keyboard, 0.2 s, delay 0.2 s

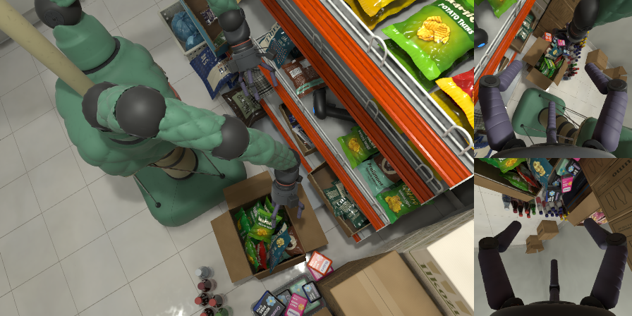R -55 1263 192, -13 80 -58, 99 11 -7, 102. L -98 1039 550, 27 67 -70, -7 -71 -70, 102. Camera 1860, -16 94 31, 99 17 0

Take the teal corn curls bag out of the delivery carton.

R> d1 f19 L> a1 f19
